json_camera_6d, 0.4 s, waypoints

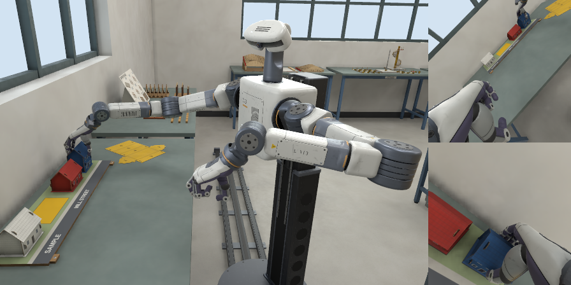R -614 47 1486, -6 93 36, -100 -3 -8, 73, tips 15 4 125, 21 92 125, 4 92 125, -12 92 121, -28 89 109. L -15 156 875, -2 94 35, 98 9 -18, 24, tips 16 -20 107, 17 -74 107, 6 -43 74, -10 -40 66, -21 -39 59. Base. Camera 673, 2 -93 -36
{"right": {"position": [-0.614, 0.047, 1.486], "rotation": [0.059, 0.365, -0.929, -0.997, -0.030, -0.075], "gripper": 0.073, "thumb": [0.015, 0.004, 0.125], "index": [0.021, 0.092, 0.125], "middle": [0.004, 0.092, 0.125], "ring": [-0.012, 0.092, 0.121], "little": [-0.028, 0.089, 0.109]}, "left": {"position": [-0.015, 0.156, 0.875], "rotation": [0.201, -0.341, 0.918, 0.979, 0.090, -0.180], "gripper": 0.024, "thumb": [0.016, -0.020, 0.107], "index": [0.017, -0.074, 0.107], "middle": [0.006, -0.043, 0.074], "ring": [-0.010, -0.040, 0.066], "little": [-0.021, -0.039, 0.059]}, "base": [0.000, 0.000, 0.000]}

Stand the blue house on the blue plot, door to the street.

{"right": {"position": [-0.615, 0.049, 1.487], "rotation": [0.059, 0.365, -0.929, -0.997, -0.030, -0.075], "gripper": 0.075, "thumb": [0.015, 0.002, 0.124], "index": [0.021, 0.094, 0.125], "middle": [0.004, 0.094, 0.125], "ring": [-0.012, 0.094, 0.121], "little": [-0.028, 0.091, 0.109]}, "left": {"position": [-0.015, 0.157, 0.875], "rotation": [0.205, -0.343, 0.917, 0.979, 0.092, -0.184], "gripper": 0.023, "thumb": [0.016, -0.019, 0.107], "index": [0.016, -0.074, 0.107], "middle": [0.006, -0.044, 0.074], "ring": [-0.010, -0.040, 0.065], "little": [-0.021, -0.039, 0.058]}, "base": [0.000, -0.001, 0.000]}
